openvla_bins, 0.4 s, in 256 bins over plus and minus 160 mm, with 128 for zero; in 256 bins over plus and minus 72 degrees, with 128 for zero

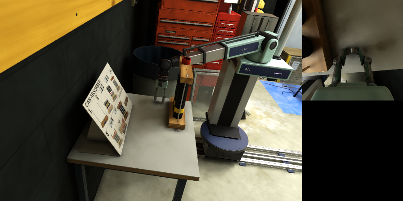R 51 -1 1318, -15 96 23, -98 -17 8, 37. Camera 731, 9 -83 -54

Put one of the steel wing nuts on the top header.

129 120 123 128 128 128 1
